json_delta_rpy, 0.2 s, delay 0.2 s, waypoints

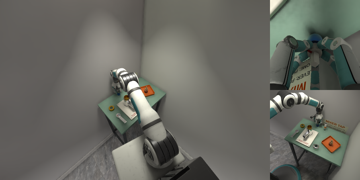R 765 -5 64, 0 0 -100, 96 29 0, 24, tips 0 -21 146, 19 -6 146, 11 16 146, -11 16 145, -19 -6 146. Base. Head -26 47. Camera 16 152 887, 61 -30 -74, -44 -90 0

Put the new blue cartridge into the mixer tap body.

{"arm": {"position": {"x": -0.2, "y": 0.0, "z": 34.3}, "rotation": {"roll": 0.1, "pitch": -0.1, "yaw": 0.0}, "grip": 0.06, "thumb": {"thumb_x": 0.0, "thumb_y": 15.2, "thumb_z": -8.2}, "index": {"index_x": -22.4, "index_y": 7.2, "index_z": -13.8}, "middle": {"middle_x": -11.8, "middle_y": -17.7, "middle_z": -12.2}, "ring": {"ring_x": 12.2, "ring_y": -16.2, "ring_z": -12.3}, "little": {"little_x": 21.6, "little_y": 6.9, "little_z": -13.3}}, "base": {"forward": -0.2, "left": 0.3, "turn_left": 0.0}, "head": {"pan": 0.5, "tilt": -0.2}}
